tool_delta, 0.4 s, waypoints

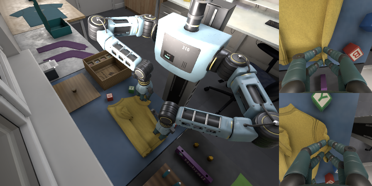R 57 653 500, 9 99 7, 76 -11 64, 0, tips 18 -4 131, 19 12 131, -19 6 133, -19 -9 132. L 150 687 303, 9 99 8, 76 -12 64, 0, tips 18 0 131, 19 -15 130, -19 -12 130, -19 4 131. Base. Camera 716, 3 78 63, 100 -4 0

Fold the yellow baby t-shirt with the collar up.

R501466476484500500500t500521487i500469481m500466477r500533479 L501490493483500500500t500481488i500529485m500528484r500471480
